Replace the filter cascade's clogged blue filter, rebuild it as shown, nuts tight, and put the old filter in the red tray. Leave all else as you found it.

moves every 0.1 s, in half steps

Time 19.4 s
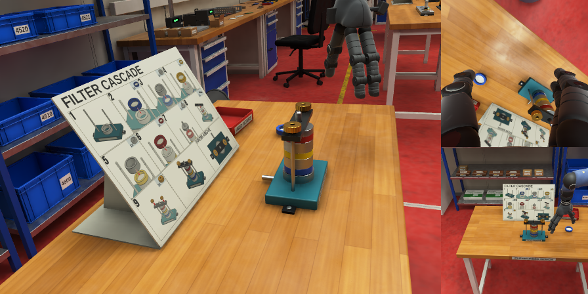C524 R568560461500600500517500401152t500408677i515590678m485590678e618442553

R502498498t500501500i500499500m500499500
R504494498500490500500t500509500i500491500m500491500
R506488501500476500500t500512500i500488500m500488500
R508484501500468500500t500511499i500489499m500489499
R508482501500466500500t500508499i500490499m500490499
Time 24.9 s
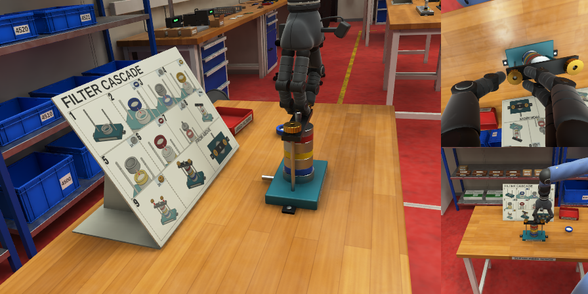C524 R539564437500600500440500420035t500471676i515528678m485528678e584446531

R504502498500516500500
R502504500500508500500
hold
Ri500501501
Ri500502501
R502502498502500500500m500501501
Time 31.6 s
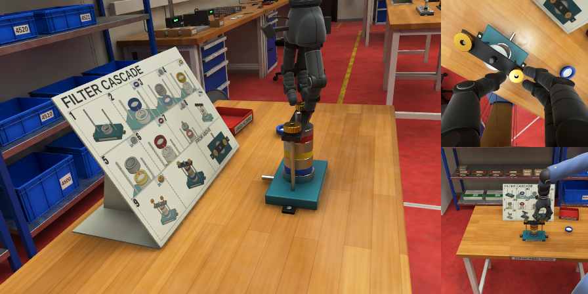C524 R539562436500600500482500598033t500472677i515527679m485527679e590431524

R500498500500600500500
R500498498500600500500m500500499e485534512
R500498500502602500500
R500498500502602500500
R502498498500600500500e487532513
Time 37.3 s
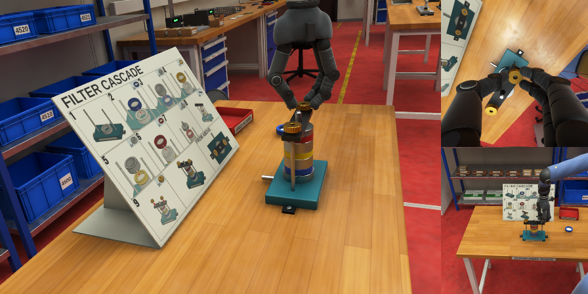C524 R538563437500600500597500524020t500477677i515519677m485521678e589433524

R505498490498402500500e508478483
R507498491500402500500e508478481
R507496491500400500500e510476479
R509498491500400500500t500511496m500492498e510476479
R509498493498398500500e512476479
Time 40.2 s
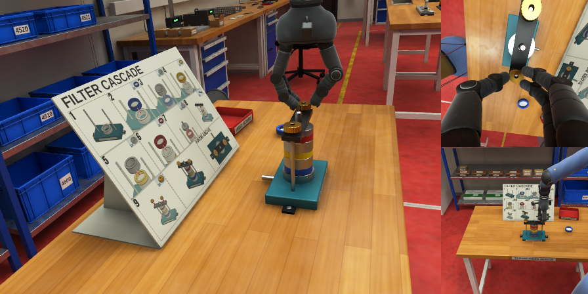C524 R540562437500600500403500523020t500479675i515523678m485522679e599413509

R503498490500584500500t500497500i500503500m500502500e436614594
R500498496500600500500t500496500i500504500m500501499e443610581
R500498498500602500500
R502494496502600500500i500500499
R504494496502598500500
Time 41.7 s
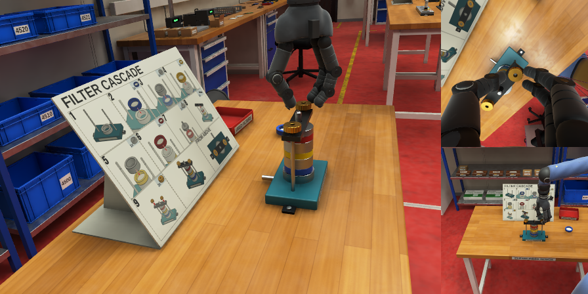C524 R539562436500600500598500518033t500472676i515527678m485527679e585445530

R504498500500598500500
R504496500500600500500
R504500500502600500500e491526507
R502498500502600500500
R504496498500598500500
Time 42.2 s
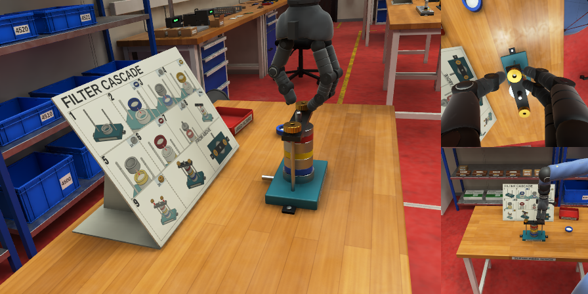C524 R539561437500600500573500432033t500471676i515527678m485528679e583451533

R504498500500598500500e493526509
R504498500500598500500
R504498498500598500500
R506500499500598500500e492524501
R504500498502596500500e498504500
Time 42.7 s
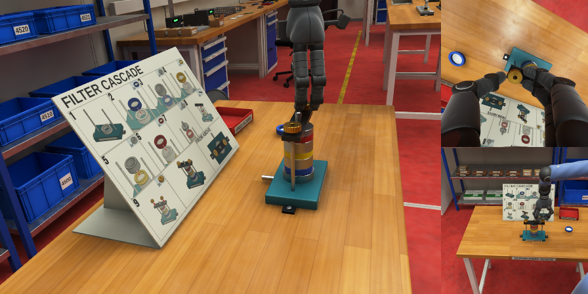C524 R539562437500600500491500400033t500471676i515527678m485528679e581457535

R504498496500592500500e503486494
R504498496500592500500
R504498498500596500500e496514502
R504502498500598500500
R502500496500598500500
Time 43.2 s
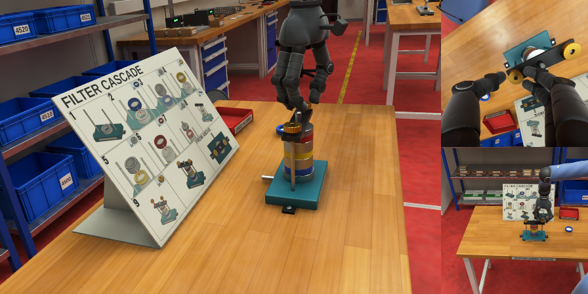C524 R540562437500600500417500444033t500471676i515527678m485528679e581457535

R504500496500590500500e494522501
R504498498502554500500
hold
hold
hold
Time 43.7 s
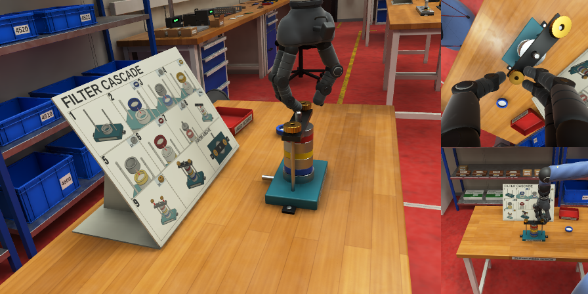C524 R540562437500600500403500475033t500471676i515527678m485528679e580459535

R502498498500498500500t500504500i500496500m500494499e500496500
R502498498500496500500t500510500i500490500e504486500
R502496498500494500500t500506500i500496500m500494499e504482496
R504498498500488500500t500504500i500495500m500500499e506482497
R502496498500456500500t500501499i500499499m500497499
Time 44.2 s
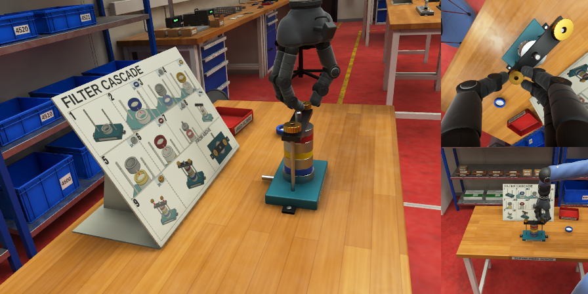C524 R540563437500600500405500470024t500477677i515522678m485525678e582455534

R502496500500422500500t500505498i500496498m500494498e504484496
R502496500500406500500t500508497i500493497m500491498
R502498500500402500500t500508497e506480497
R500498500498400500500t500508497
R500496498500400500500e507480495
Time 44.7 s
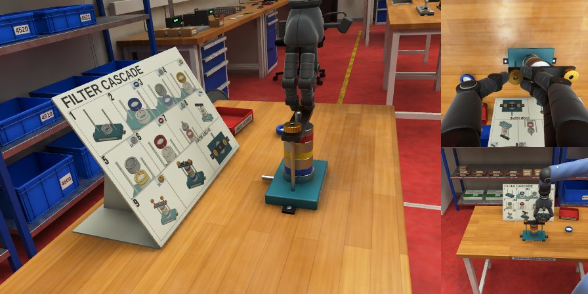C524 R540563437500600500467500406020t500478676i515520677m485523678e583449533

R500496498500402500500i500496499
R500496496500402500500e505480490
R500498496500400500500
R500498496500400500500e507478489
R501498494500404500500
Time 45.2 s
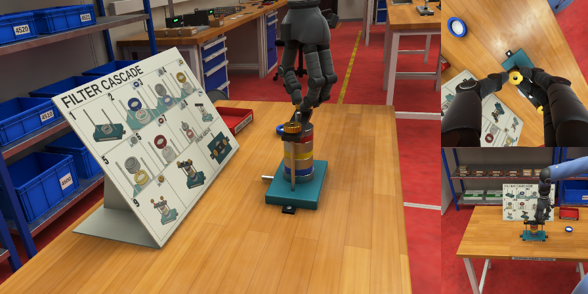C524 R539562438500600501555500416020t500477676i515519677m485522678e585443530

R501496494498410500500e500496496
R501496494498412500500
R501498492498408502500
R501498490500402502500e505480486
R503496490500400500500e508476481
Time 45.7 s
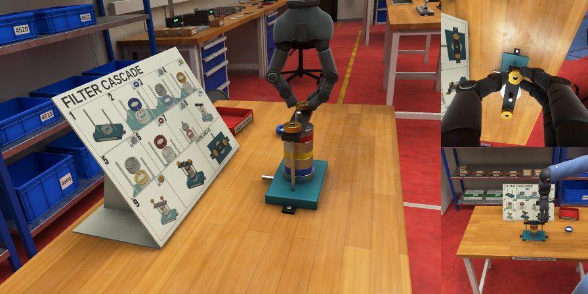C524 R539562438500600500598500478020t500477676i515519677m485522678e587438528

R503496490500400500500e508478483
R505498490498400500500e508478485
R505498490498400500500
R507496491500400500500
R507498493500402500500e508478481
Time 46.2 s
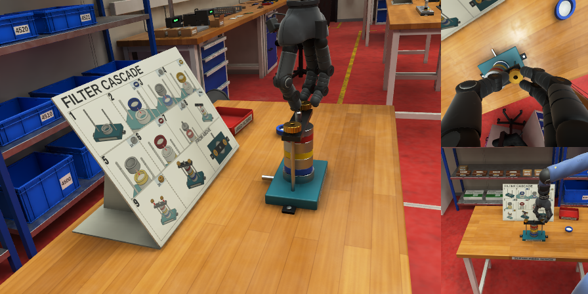C524 R538562437500600500570500572020t500478676i515521677m485521678e590431523

R507498493498400500500e510476481
R509498493498400500500e510476481
R509498495500400500500e510478479
R507498495500398500500i500492498e510476477
R506498497500398500500
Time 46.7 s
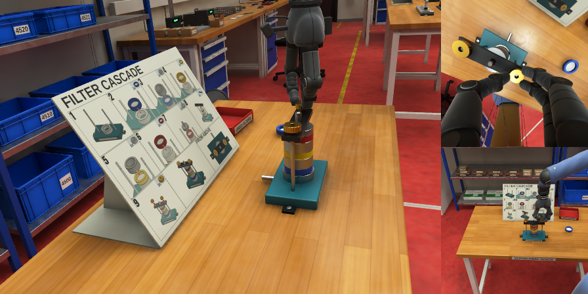C524 R539562436500600500484500599020t500480675i515523678m485521678e594423517

R506498497500396500500
R504500498500396500500i500490497e513476473
R504498498498394500500
R504498496500396500500
R502498496500398500500e514476465
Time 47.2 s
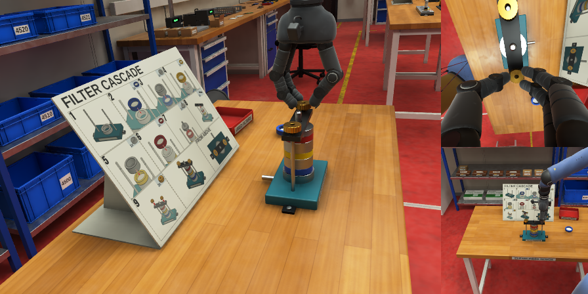C524 R540562437500600500414500552019t500480675i515523678m485522678e598415511

R502498496500422500500
R503498494500462500500
hold
hold
R502498498500500500500
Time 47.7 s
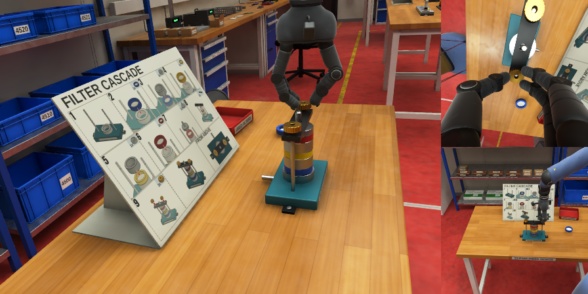C524 R540562437500600500402500518019t500480675i515522678m485521678e600411507

hold
hold
hold
R502498498500500500500
hold
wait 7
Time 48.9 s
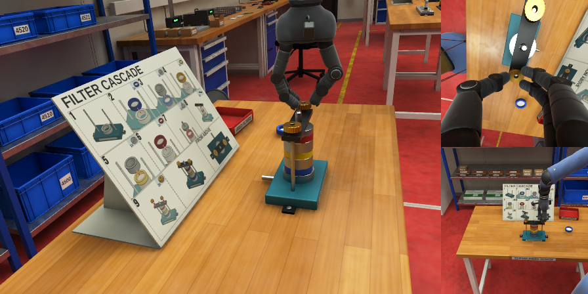C524 R540562437500600500402500518019t500480675i515522678m485521677e600411507

R503498494500504500500t500503499i500495498m500498499e491514509
R503498492500514500500t500501500i500499500m500499500e481528524
R503498490500546500500t500498500i500502500m500501500e459566560
R503498492500580500500t500497500i500503500m500502500e452582571
R500498496500596500500t500496500i500504500m500502499
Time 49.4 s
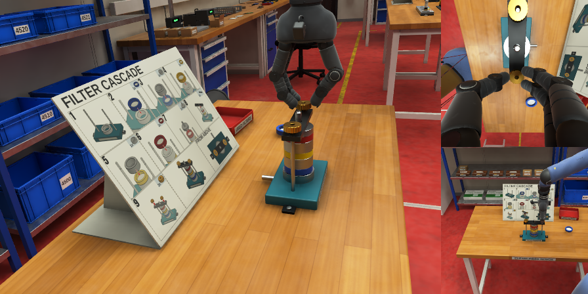C524 R540562436500600500412500548023t500478675i515524678m485525678e594422517

R502496496500600500500
R505494494500600500500
R504496496500600500500
R500498498502600500500e484532514
R498500500502598500500
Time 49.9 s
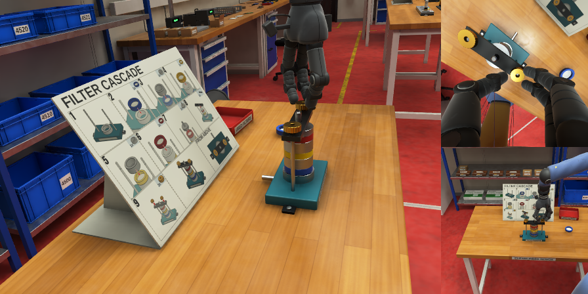C524 R540561436500600500486500599028t500476675i515527678m485526677e590431524

R498498498500598500500
R500498500500600500500t500498501e486530515
R500496500502598500500t500497501m500501501
R502496498502598500500
R502500498500598500500
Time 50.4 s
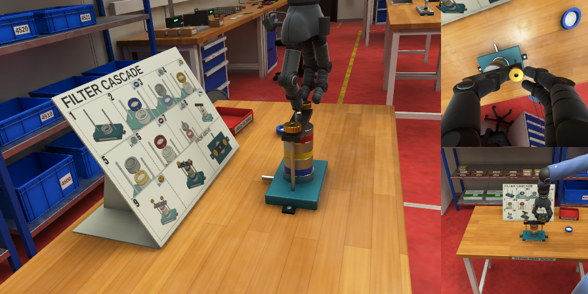C524 R539561436500600500563500577030t500474676i515527678m485526678e587439528

R502498500500598500500t500499500e489530511
R502498502502600500500t500499500
R502496500502598500500
R502498500500600500500e491528511
R502498500500600500500
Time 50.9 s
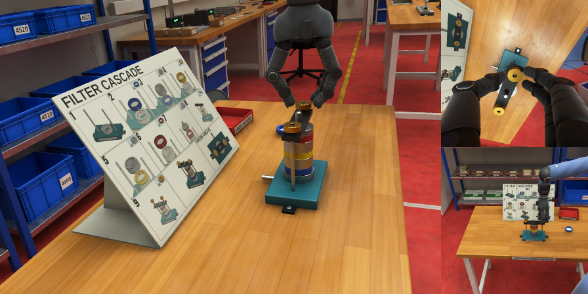C524 R539561437500600500599500487032t500472676i515527678m485527678e585446531

R504496500502598500500
R504498500502598500500e491526507
R504500500500600500500
R504498498500600500500e493524509
R504498500502598500500
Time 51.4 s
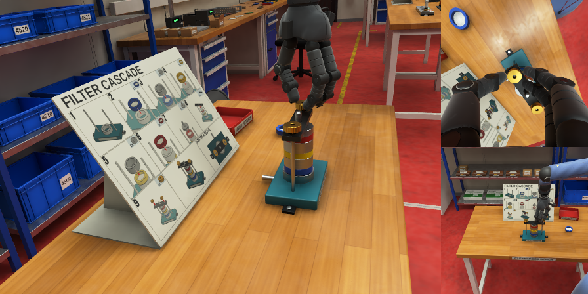C524 R539561437500600500549500413032t500472676i515527678m485527678e583452534

R504498498502598500500
R506498499500598500500e493524505
R506500497500596500500
R504498498500594500500e494518501
R504500498500590500500e501492494
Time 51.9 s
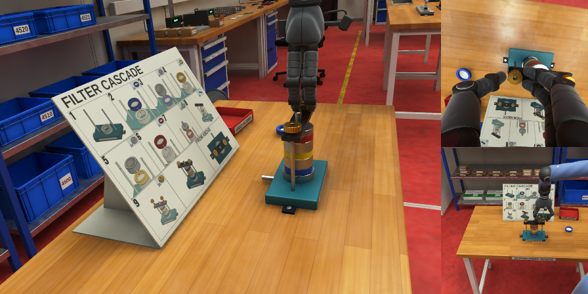C524 R540562437500600500462500407032t500472676i515527678m485527678e581457535

R504498496500590500500e502488496
R504498496502590500500
R504500496500594500500
R502500498500588500500e495522508
R502498498500554500500
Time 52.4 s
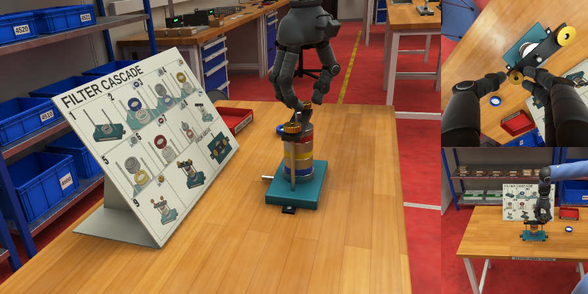C524 R540562437501600500406500467032t500472676i515527678m485527678e581458535

hold
hold
hold
R502498498500498502500t500504500i500495500m500495500e500496498
R502498498500496502500e504486496
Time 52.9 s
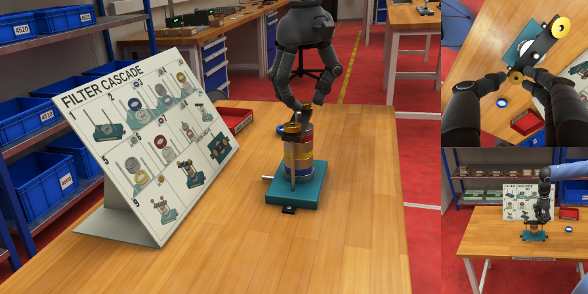C524 R540562437500600500403500474031t500473676i515526678m485526678e581457535

R502496498500494500500t500504500i500495500m500494500e505480492
R504496498500488500500t500504500i500495500m500500499e505482492
R504496498500456500500t500504500i500495500
R504498500500422500500t500501500i500499500m500496499e505484494
R502496500500406500500t500503498i500497498m500492498
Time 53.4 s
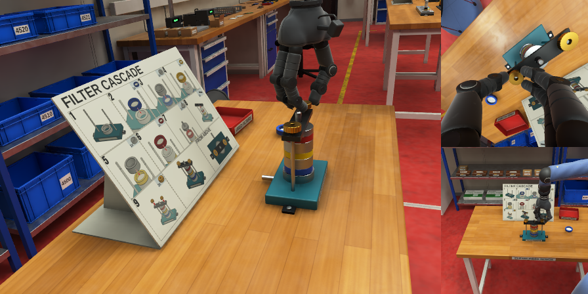C524 R540562437500600500417500444023t500477677i515521679m485525678e583451533

R500496500500402500500t500506497i500494497m500490498e505480492
R500498500500402500500t500509497i500494498m500490498
R500496500500400500500m500491498e507480493
R500496498500400500500i500496499m500492498
R500496498500400500500e507478489
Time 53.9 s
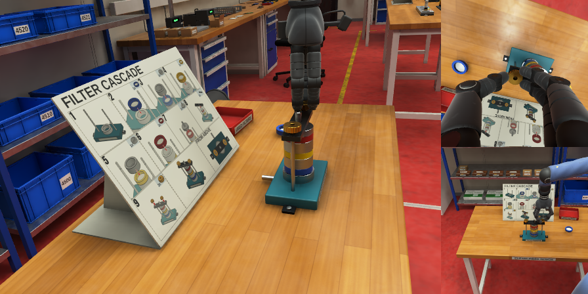C524 R539562437500600500494500400021t500477676i515518677m485522678e585445531

R498496496500406500500t500509497
R500496496500410500500
R500496496498412500500
R499498494498408500500
R499496494500404502500
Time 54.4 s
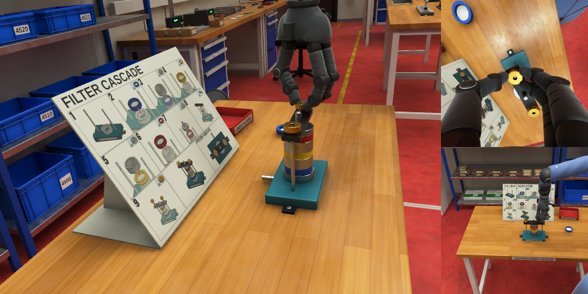C524 R539562438501600500572500430021t500477676i515518677m485521678e586440529

R501496492500400502500
R501496490500400500500e506480485
R501496490500400500500e508476483
R503496490498402500500e508476483
R505496490498402500500e508478485
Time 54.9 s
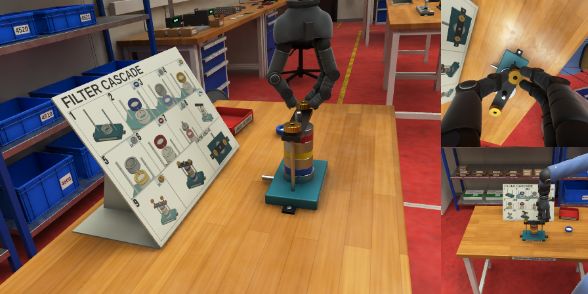C524 R538562437500600501600500506021t500477676i515519677m485521678e589433525

R505496490498400500500e508478483
R505496490500400500500e508478481
R507496491500402500500e510476481
R507496491498402500500e510476481
R509496493498398500500e512476479
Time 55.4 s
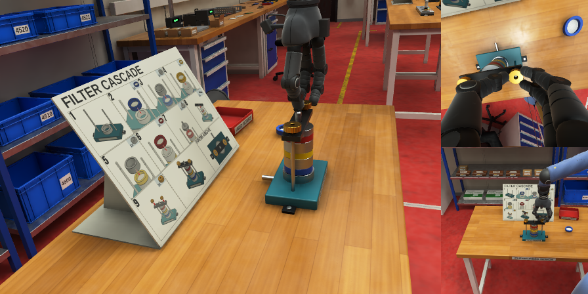C524 R539562436500600500548500588021t500478676i515522678m485521678e592425519

R507498495500396500500i500492497e512474477
R507498495500396500500
R506498497500396500500
R504498496498396500500t500505498i500489497e513474475
R504498496498396500500
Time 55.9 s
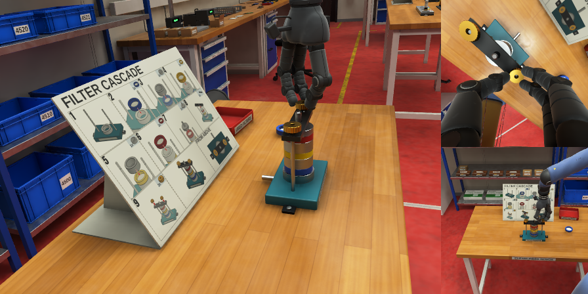C524 R540562436500600500455500589020t500480675i515523678m485521678e597417513

R504498496500396500500
R504496496500400500500
R504496496500404500500
R504498496500426500500e506494485
R505498494500462500500
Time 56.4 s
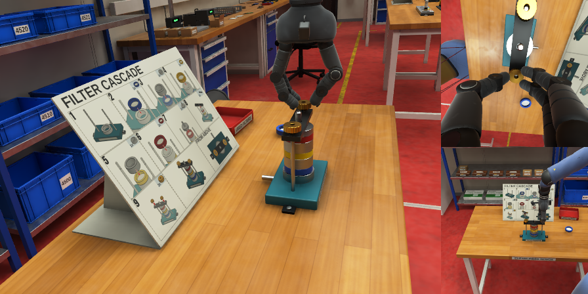C524 R540562437500600500404500528020t500479675i515522678m485521678e601411506

hold
hold
R502496498500500500500
hold
hold
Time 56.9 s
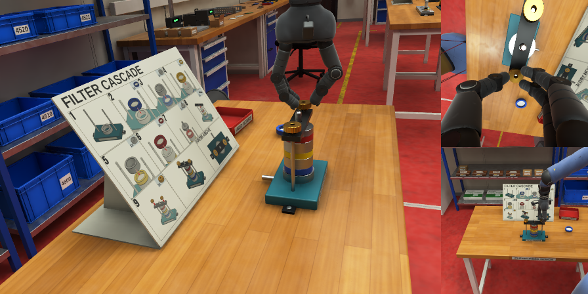C524 R540562437500600500402500518020t500479675i515522678m485521678e601410506

R504498496
R502498498500500500500
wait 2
Rt500507498m500495498
Ri500491497
R504496496500502500500t500503499i500496498m500498499
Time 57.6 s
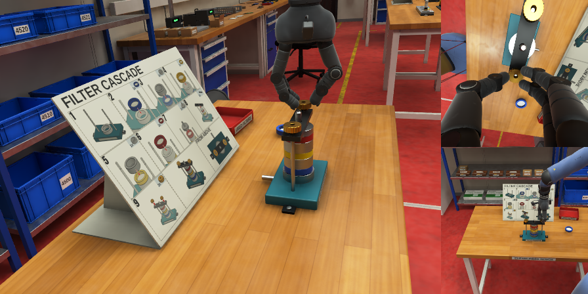C524 R540562437501600500402500518020t500479676i515521678m485520678e601411506

R505496492500506500500t500499500i500501500m500501500e487518513
R505498490500532502500t500498500i500501500m500501500e467552549
R503498490500572502500t500497500i500502500m500502500e442598588
R503498494500596500500t500496500i500503500m500502500e438618592
R502498498500600498500i500504500m500500499
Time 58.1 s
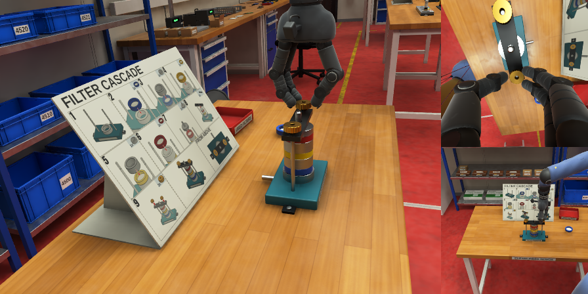C524 R540562436500600499425500566028t500475676i515525678m485526679e592426521

R502496498500600500500
R503492494502600500500i500501500
R502494496502598500500i500501500m500501500
R500498498500598500500t500499501
R498500502500598500500e487530513
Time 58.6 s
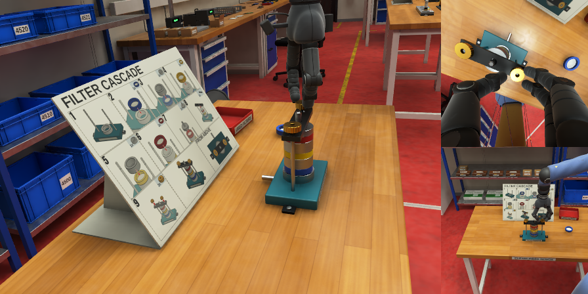C524 R539561436500600499507501600031t500473676i515527679m485526678e588437527

R500500502500598500500
R500496498500598500500t500499500
R502498498502592500500t500499500e492516501
R502498498502588500500e496508498
R502496498502590500500i500499500
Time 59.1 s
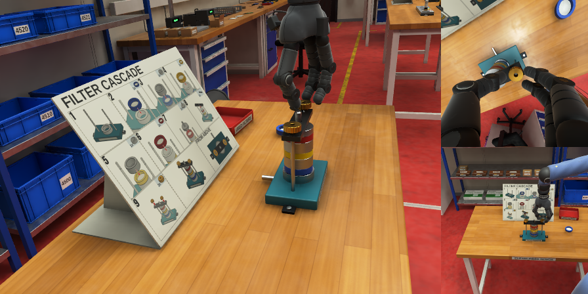C524 R539561436500600500581500559032t500472676i515528679m485526678e586441529

R502498502500594500500e491526511
R500498502500598500500
R502498502500600500500
R504498500502598500500e489530507
R504498498502598500500
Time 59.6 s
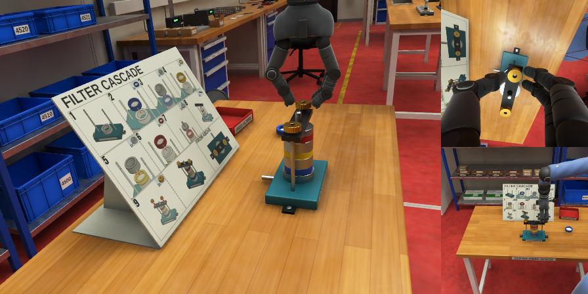C524 R539561437500600500596500472032t500472676i515527678m485526678e584448532

R504498498500598500500e493522507
R504498500500598500500
R504498500502598500500
R504500500502598500500e491526505
R502498498500598500500
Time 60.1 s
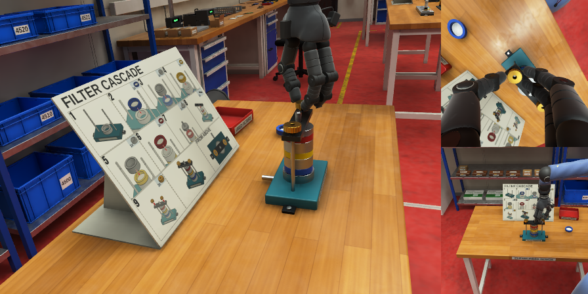C524 R539561437500600500536500407032t500472676i515527678m485526678e582454534

R504498498500598500500e493524507
R506500499500598500500e496516504
R506498497500594500500e502492496
R504498496500592500500e502492496
R504498498502594500500
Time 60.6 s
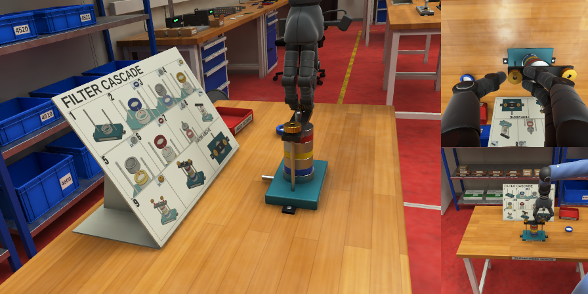C524 R540562437500600500450500413032t500472676i515527678m485526678e582454534

R504500498500592500500e494522503
R502500498500564500500
hold
hold
R504496496500500500500
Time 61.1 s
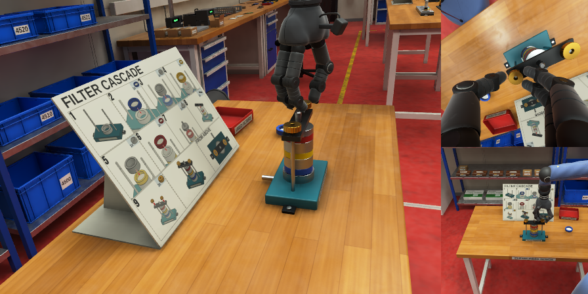C524 R540562437500600500422500437032t500472676i515527678m485526678e581457535

R504498498
Rt500502500i500497500m500497500
R502498498500498500500t500505500i500494500m500495500e500496498
R502496498500496500500m500495500e503486494
R502496498500496502500t500505500i500494500m500500499e505482494
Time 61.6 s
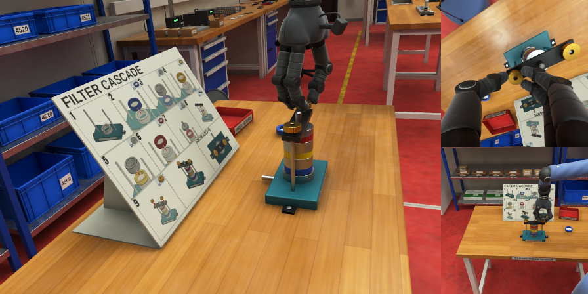C524 R540562437501600500423500436024t500476677i515522679m485524679e582455534

R504498498500494502500t500505500m500501499e505482494
R502496498500464500500t500502499i500497499m500496499e505482494
R500496500500426500500t500505498i500497498m500492499
R500498500500406500500t500506497i500495497m500490498e505484494
R500498500500402500500t500509497i500496498m500492498
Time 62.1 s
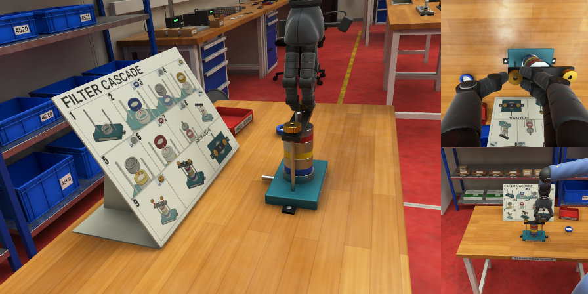C524 R540562437500600500468500405021t500477676i515518677m485523678e583449533

R500496500500402500500t500510497i500496499m500492498e507478491
R498496498500402500500
R498496496500402500500
R498496496500402500500e505480488
R498496496500404502500
